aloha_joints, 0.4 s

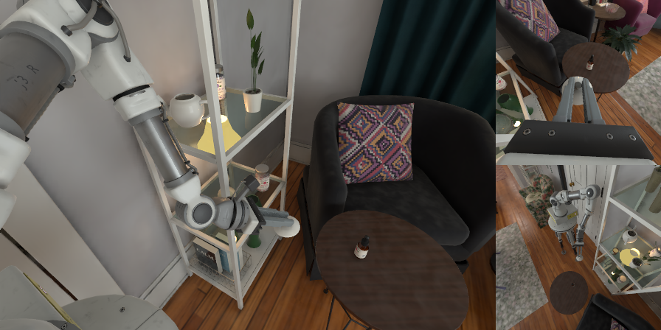R joints -35 66 -25 130 -141 49 32, 484 -77 836, 68 -50 -53, -60 -80 -1, 15. Torso joints 342. Camera 113 -212 1304, 67 43 -61, 52 -85 -4
[-0.606, 1.144, -0.435, 2.271, -2.461, 0.861, 0.552, 0.18, 0.342]

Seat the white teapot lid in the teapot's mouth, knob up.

[-0.800, 0.951, -0.404, 2.431, -2.443, 0.852, 0.467, 0.00, 0.342]
